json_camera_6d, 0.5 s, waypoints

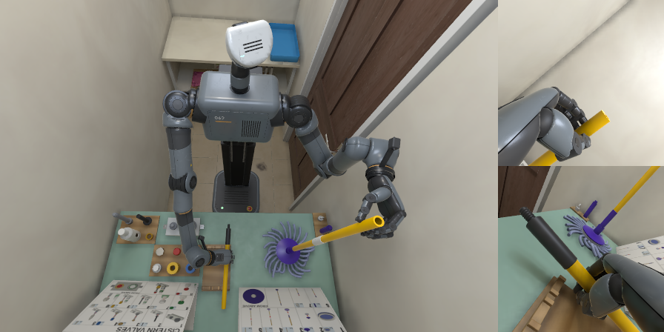R -119 467 1100, 3 44 90, 100 -3 -2, 0, tips 17 50 118, 25 58 124, 6 55 123, -13 52 119. L 265 129 472, -82 49 -30, -57 -75 34, 15, tips 16 -32 123, 25 -63 124, 6 -64 124, -14 -63 121. Base. Camera 2051, 6 -44 -90
{"right": {"position": [-0.119, 0.467, 1.100], "rotation": [-0.022, -0.899, 0.438, 0.999, -0.034, -0.019], "gripper": 0.000, "thumb": [0.017, 0.050, 0.118], "index": [0.025, 0.058, 0.124], "middle": [0.006, 0.055, 0.123], "ring": [-0.013, 0.052, 0.119]}, "left": {"position": [0.265, 0.129, 0.472], "rotation": [0.062, -0.447, -0.893, -0.567, -0.751, 0.337], "gripper": 0.015, "thumb": [0.016, -0.032, 0.123], "index": [0.025, -0.063, 0.124], "middle": [0.006, -0.064, 0.124], "ring": [-0.014, -0.063, 0.121]}, "base": [0.000, 0.000, 0.000]}

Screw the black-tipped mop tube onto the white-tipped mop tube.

{"right": {"position": [-0.117, 0.455, 1.076], "rotation": [-0.023, -0.900, 0.435, 0.999, -0.033, -0.014], "gripper": 0.023, "thumb": [0.017, 0.027, 0.123], "index": [0.026, 0.068, 0.125], "middle": [0.006, 0.066, 0.124], "ring": [-0.015, 0.070, 0.121]}, "left": {"position": [0.265, 0.128, 0.472], "rotation": [0.063, -0.445, -0.893, -0.566, -0.753, 0.335], "gripper": 0.000, "thumb": [0.026, -0.082, 0.090], "index": [0.022, -0.033, 0.109], "middle": [0.006, -0.048, 0.117], "ring": [-0.013, -0.054, 0.117]}, "base": [0.000, 0.000, 0.000]}
